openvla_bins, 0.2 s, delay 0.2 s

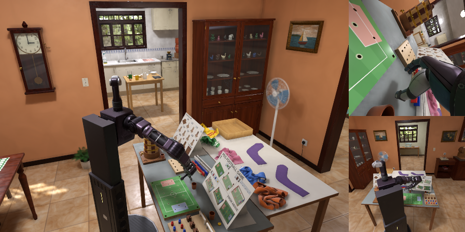R 109 448 1712, 28 75 60, -39 -49 78, 55, tips 12 5 105, 20 73 105, 5 74 105, -8 34 55, -18 33 50. Base. Camera 1127, -2 -93 -38

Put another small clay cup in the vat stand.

129 122 122 128 128 128 176 128 128 128 128 128 128 128 128 128 128 128 128 128 128 128 128 128 128
